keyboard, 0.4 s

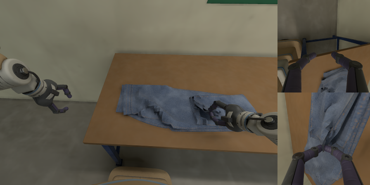R 322 434 267, -7 74 67, 8 68 -73, 0, tips 0 -9 143, 0 6 143. L -314 397 293, 2 94 34, 6 -35 94, 39, tips 0 28 146, 0 -27 147. Base. Head 3 49. Camera 1319, 0 75 66, 100 0 0

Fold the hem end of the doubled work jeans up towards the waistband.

R> a2 s1 L> x1
